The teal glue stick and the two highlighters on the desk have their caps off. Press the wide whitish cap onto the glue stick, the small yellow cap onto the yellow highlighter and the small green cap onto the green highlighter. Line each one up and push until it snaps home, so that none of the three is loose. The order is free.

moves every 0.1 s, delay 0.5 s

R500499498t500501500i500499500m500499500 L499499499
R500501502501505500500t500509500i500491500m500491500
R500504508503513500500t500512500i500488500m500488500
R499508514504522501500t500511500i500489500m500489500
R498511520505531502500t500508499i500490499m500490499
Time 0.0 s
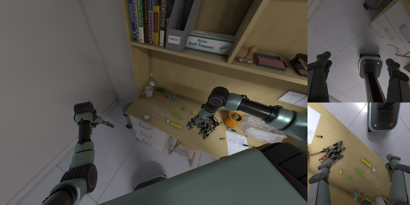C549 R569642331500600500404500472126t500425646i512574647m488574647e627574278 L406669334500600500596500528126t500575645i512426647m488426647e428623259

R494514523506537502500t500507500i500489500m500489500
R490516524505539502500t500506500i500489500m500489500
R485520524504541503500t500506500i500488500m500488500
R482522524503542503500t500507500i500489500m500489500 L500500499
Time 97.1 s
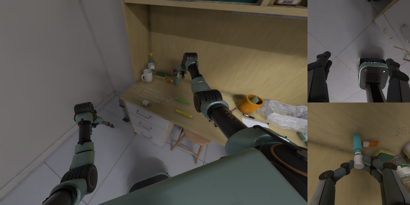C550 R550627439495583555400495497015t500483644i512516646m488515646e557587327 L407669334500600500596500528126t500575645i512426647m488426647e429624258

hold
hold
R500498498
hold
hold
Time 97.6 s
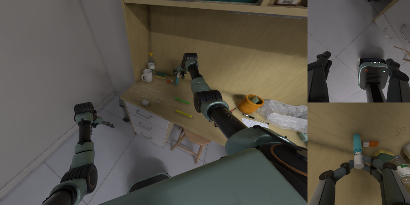C550 R550627439495583555400496497016t500483645i512516646m488515646e557587327 L407669334500600500596500528126t500575645i512426647m488426647e428624258

R501500498497500499500
R501501498495500498500
R500501499
R499502498
hold
R500499498
hold
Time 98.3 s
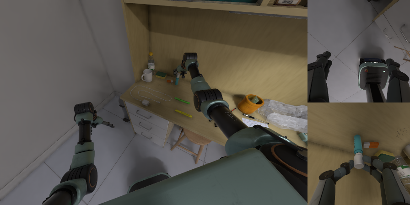C550 R550627439496585552400497497016t500483645i512516646m488515646e556584328 L406669334500600500596500528126t500575645i512426647m488426647e428623259

hold
hold
hold
R500499498
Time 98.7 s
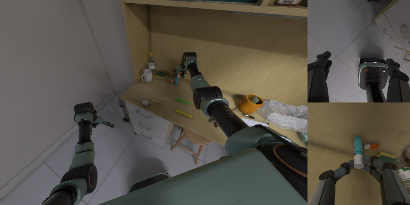C550 R550628438496586551400497497016t500483645i512516646m488515646e556583329 L407669334500600500596500528126t500575645i512426647m488426647e428624259

R500501498
R500503498
R499503498
R499503498
R500505498t500517493i500484494m500487495
R500507498499500500500t500520491i500482493m500485494
R500507497t500523489i500480491m500483492
R500499498t500524488m500482492
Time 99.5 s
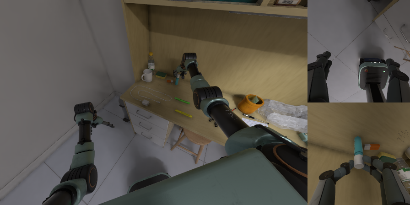C550 R551629439496586551400497497016t500483645i512516646m488515646e556583329 L407669334500600500596500528126t500575645i512426647m488426647e429623259

R500499498500500500500
hold
hold
hold
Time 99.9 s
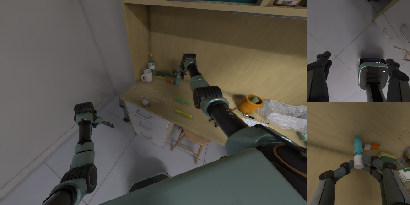C549 R550630439496586552400497497015t500483645i512516646m488515646e556582330 L407669334500600500596500528126t500575645i512426647m488426647e429624259

hold
R500500498499500500500
R500501497
R500502497
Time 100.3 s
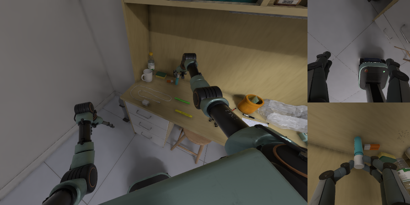C550 R550629439496586551400497497015t500483644i512516646m488514646e556583329 L406669334500600500596500528126t500575645i512426647m488426647e428623259

R500504497
R500506498
R500508498
R500509498
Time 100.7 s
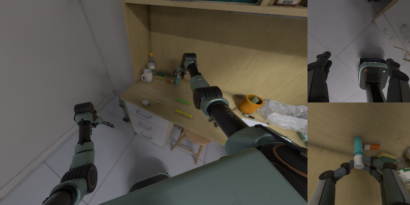C550 R550629439496586551400497497015t500483644i512516646m488514646e556583329 L407669334500600500596500528126t500575645i512426647m488426647e429623259

R500500499500500500500
R500499498499500500500
hold
hold
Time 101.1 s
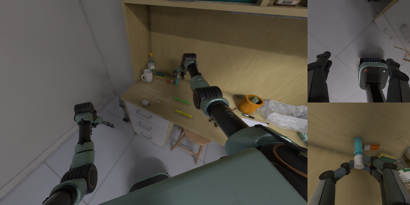C549 R550630439496586551400497497015t500483644i512516645m488514646e556583329 L407669334500600500596500528126t500575645i512426647m488426647e429624259

hold
hold
R500499498
R500498497
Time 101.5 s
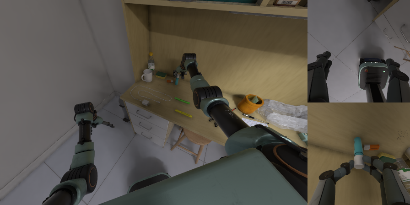C550 R550630439496586551400497497015t500483644i512516645m488514646e555582329 L406669334500600500596500528126t500575645i512426647m488426647e428623259

hold
R499498498t500517492i500484494m500486494
Rt500515494i500486495m500488495
hold
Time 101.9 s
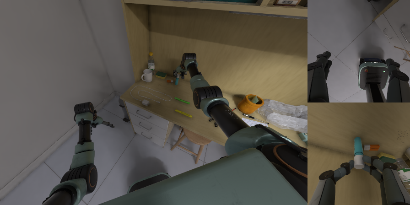C550 R550629439496586551400497497015t500483644i512516645m488514646e556583329 L407669334500600500596500528126t500575645i512426647m488426647e429623259

hold
R500498498
R500497498
hold
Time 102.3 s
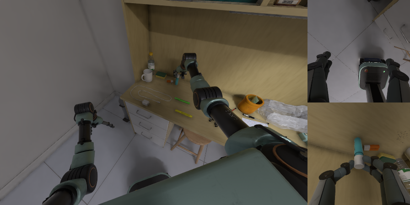C550 R550629438496586551400497497015t500483644i512516645m488514646e556583329 L407669334500600500596500528126t500575645i512426647m488426647e428623259

hold
hold
hold
hold
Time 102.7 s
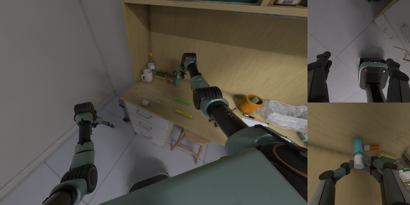C550 R550629438496586551400497497016t500483644i512516646m488515646e556583329 L407669334500600500596500528126t500575645i512426647m488426647e428623258

hold
R501499499
hold
R500500498
hold
R500501498
R500502498
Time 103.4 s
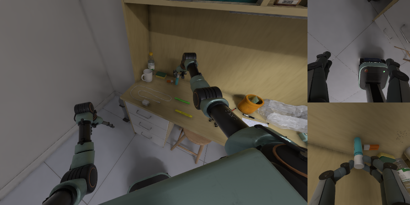C550 R550629438496586551400497497016t500483644i512516646m488515646e556583329 L407669334500600500596500528126t500575645i512426647m488426647e429624258

R500503498
R499504498
R499503498
hold
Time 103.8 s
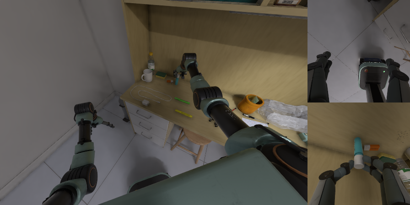C550 R550630438496586551400497497016t500483644i512516646m488515646e556583329 L407669334500600500596500528126t500575645i512426647m488426647e429624259

Rt500519492i500484494m500486494
R500501498t500521490i500482493m500484493
Rt500523489i500480492m500482492
Rt500512495i500490496m500490496
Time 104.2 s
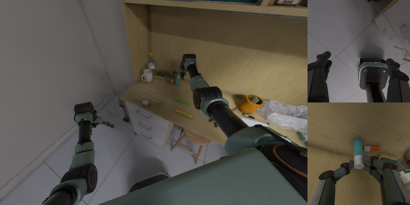C550 R550631438496586551400497497016t500483644i512516646m488515646e556583329 L407669334500600500596500528126t500575645i512426647m488426647e429624259

Rt500499500i500500501m500500501
Rt500498500i500502500m500502500
Rt500498500i500502500m500502500
hold
Rt500499500i500501500
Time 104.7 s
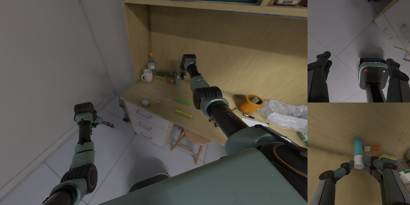C550 R550631438496586551400497497015t500483644i512516645m488514646e556583329 L407669334500600500596500528126t500575645i512426647m488426647e429623259

R500494498t500499500i500501500m500501500
R500485498
R500478498501500499500m500503500
R500476497504500499500t500499500i500501500m500503500
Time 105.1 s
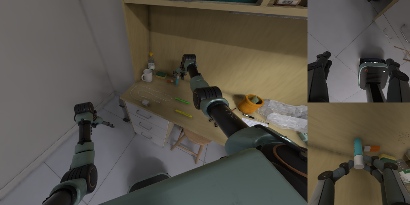C550 R550632438496586551400497497021t500480644i512519646m488517646e556583329 L407669334500600500596500528126t500575645i512426647m488426647e429623259

R500483499505500500500i500500501m500499500
R501494503506500501500t500508498i500494499m500492498
R501499505505500500500t500501500i500499500m500499500
Rt500510497i500492498m500493498
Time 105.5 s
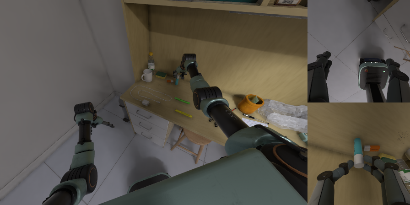C550 R550628438496586551400497497022t500479645i512520646m488518646e556583329 L407669334500600500596500528126t500575645i512426647m488426647e428623258

Rt500498502i500501501m500503501
Rt500503499i500496499m500497499
Rt500498502i500500501m500500501
R500499499t500502501i500497501m500498501
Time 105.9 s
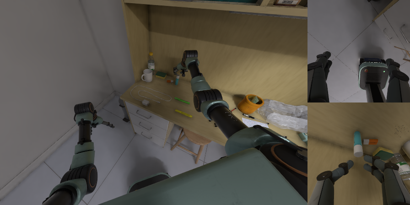C550 R550623439496582557400497497017t500482644i512518646m488516645e557587327 L407669334500600500596500528126t500575645i512426647m488426647e429624259

Rm500498501
Rt500503501i500496501m500497501
Rt500504500i500495500m500496500
Rt500504500i500494500m500495500
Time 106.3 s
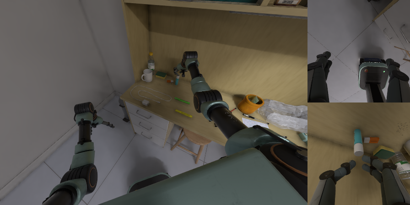C550 R551623440496581558400498497013t500485644i512514646m488514645e557587327 L407669334500600500596500528126t500575645i512426647m488426647e429624259

Rt500505500i500494500m500495500
Rt500504500i500494499m500495500
Rt500504500m500495500
Rt500505498i500495498m500496498
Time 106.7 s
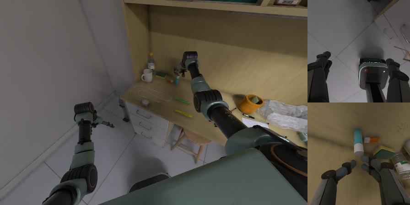C550 R551623440496581558400498497006t500488645i512510647m488511647e557587327 L407669334500600500596500528126t500575645i512426647m488426647e429624259

Rt500514493i500488495m500489495
Rt500522487i500482491m500483491
Ri500482491
Rt500514492i500489494m500490495
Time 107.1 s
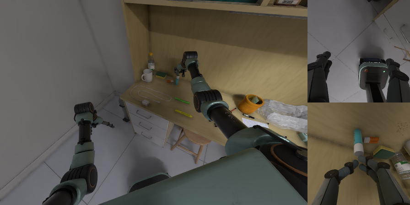C550 R551623440496581558400498497000t500492645i512505646m488506647e557587327 L407669334500600500596500528126t500575645i512426647m488426647e429624258

Rt500506496i500494497m500495498
R500500498t500500499i500499500m500500501
R500502498t500498501i500501501m500502501
R500503498i500501500
R499504498i500501500
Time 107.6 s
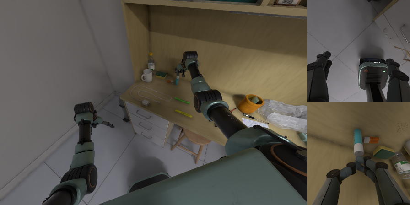C550 R551623440496581558400498497000t500497643i512501645m488502645e557587327 L407669334500600500596500528126t500575645i512426647m488426647e429624258

R499504498m500501500
R499506497
R499508497
R499510497
R500512497t500500499m500499500
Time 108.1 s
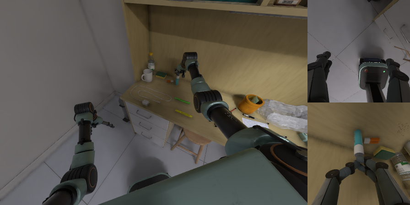C550 R551625440496581558400498497000t500494644i512502646m488504646e557587327 L407669334500600500596500528126t500575645i512426647m488426647e429624259

R500514497
R500515497i500503502
R500517496
R501519496t500501500
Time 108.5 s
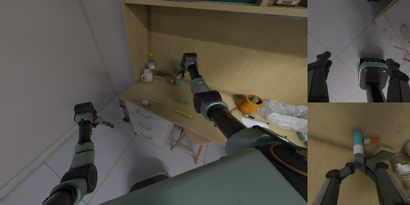C549 R550625441496581559400498497000t500494644i512501644m488504646e557588327 L407669334500600500596500528126t500575645i512426647m488426647e429624259

R501521496t500501500
R502523495t500500499i500505503
R502525495t500500499
R502527495
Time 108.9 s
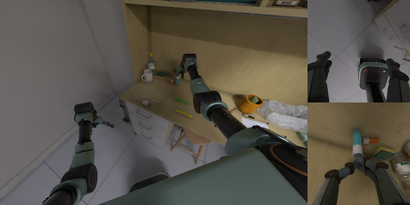C549 R550625441496580560400498497000t500493644i512499643m488503646e557588328 L407669335500600500596500528126t500575645i512426647m488426647e429624260

R502528496t500501500i500508506
R502529496
R502531495
R503533495t500506498i500506506m500497498
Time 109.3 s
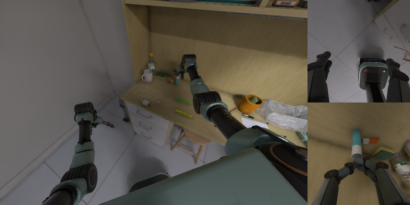C549 R550626441496580560400498497000t500491644i512496640m488503646e557589328 L407669335500600500596500528126t500575645i512426647m488426647e429624260

R503535495t500516492i500499502m500489494
R502503503499500500500t500525486i500493499m500483490
Rt500525486i500492499
Ri500491498
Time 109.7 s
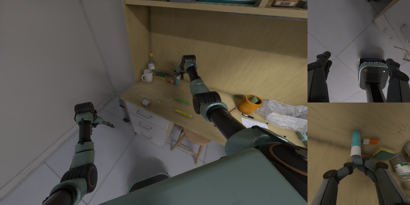C549 R550626442497579561400498497000t500491644i512495639m488503646e557589328 L407669336500600500596500528126t500575645i512426647m488426647e429623261

R501504497500500501500
Ri500491497
Ri500490496
Ri500491496
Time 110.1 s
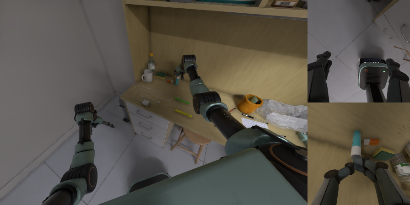C549 R550626442497580561400499497000t500496642i512495640m488499644e556588327 L406669335500600500596500528126t500575645i512426647m488426647e428623259

Rt500516491i500495498m500490495
R500501499t500510495i500499501m500495498
R500498499t500504498i500504503m500500499
R500493499t500498501i500509505m500505502
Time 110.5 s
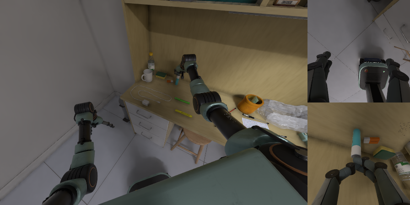C549 R550626441497579561400498497000t500496642i512495641m488499644e556589327 L407669335500600500596500528126t500575645i512426647m488426647e429623259

R501487499t500497501i500510505m500505502 L500500499
R501479499t500490501i500516505m500511502
R500475494t500482501i500525505m500518502
R501475485501501500500t500481501i500524503m500520501
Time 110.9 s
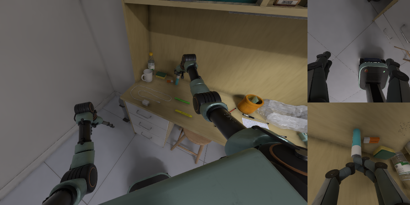C550 R550625441497580560400498497000t500495643i512496641m488501644e556588327 L407669334500600500596500528126t500575645i512426647m488426647e429623259

R502481474500502501500t500495500i500508500m500506500
R501492466500501501500t500494500i500508500m500508500
R500501462t500491500i500510500m500510500
R500508461500499499500i500510500
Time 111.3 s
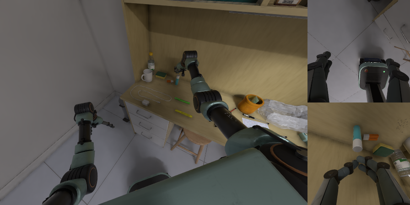C550 R550618440497580561400498497009t500485645i512511646m488511647e557587327 L407669334500600500596500528126t500575645i512426647m488426647e429623258

R500509466t500494500
R500509474499499500500
R500506482i500500499
Rt500501500m500500499
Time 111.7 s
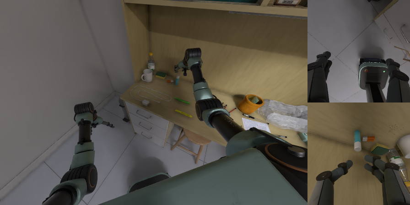C550 R550614428497579561400497498034t500473645i512525647m488524647e562600319 L406669334500600500596500528126t500575645i512426647m488426647e428624259

R500501497i500499500
hold
hold
hold
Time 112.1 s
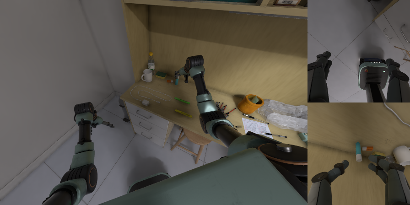C550 R550618416497579561400498497047t500467645i512531647m488531647e567608312 L406669334500600500596500528126t500575645i512426647m488426647e428623259

hold
hold
R499499500
hold
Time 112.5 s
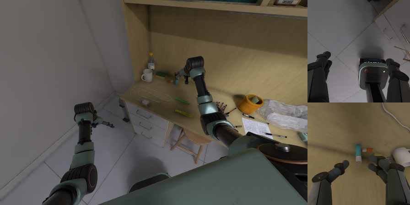C550 R550619416497580560400498497045t500468646i512531647m488531646e567608311 L406669334500600500596500528126t500575645i512426647m488426647e428623259

hold
hold
hold
hold
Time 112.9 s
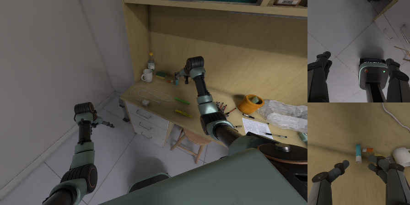C550 R550619416497580560400498497045t500468646i512531647m488531646e567608311 L406669334500600500596500528126t500575645i512426647m488426647e428623259

hold
hold
hold
hold
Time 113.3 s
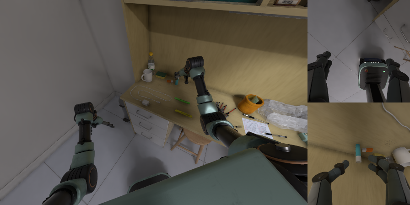C550 R550618416497580560400498497045t500468646i512531647m488531646e567608312 L406669334500600500596500528126t500575645i512426647m488426647e428623259

hold
hold
hold
hold
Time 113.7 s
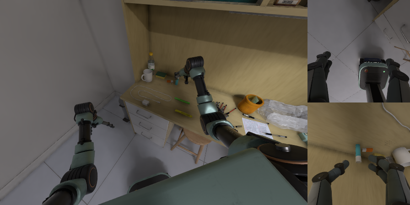C550 R550619416497580560400498497045t500468646i512531647m488531646e567608312 L406669334500600500596500528126t500575645i512426647m488426647e428623259

done
